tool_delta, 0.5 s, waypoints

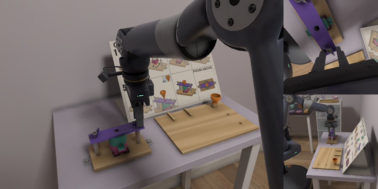R -26 350 513, 0 100 2, -20 -2 98, 32. Camera 450, -2 47 88, 100 5 0

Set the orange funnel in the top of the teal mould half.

R372546495481488439522
